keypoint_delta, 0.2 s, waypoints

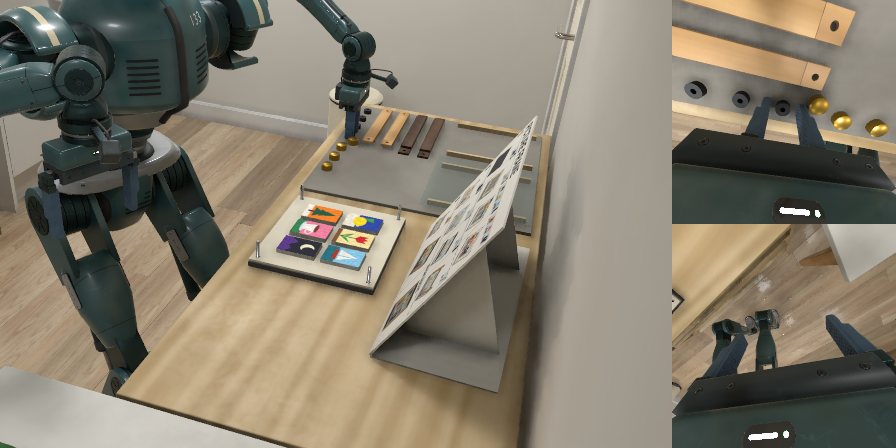R -308 529 889, 0 100 -1, -65 -1 -76, 110. L 87 681 1617, 0 100 1, -28 1 -96, 36. Base. Camera 1504, 4 51 86, 100 -7 0

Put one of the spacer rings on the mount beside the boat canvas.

R500500500 L500500500509499532490500467 B500500500
